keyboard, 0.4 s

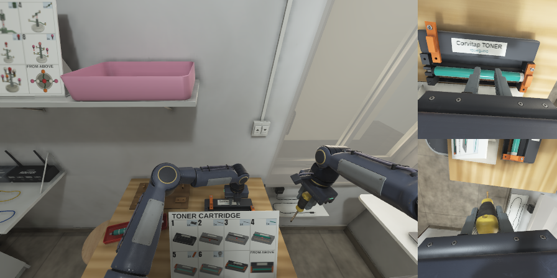R 356 519 314, 0 100 0, -22 0 98, 32. L 130 726 434, 0 100 0, 100 0 1, 26. Base. Camera 822, 0 59 81, 100 0 0

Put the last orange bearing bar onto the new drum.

R> x32 L> a89 w27
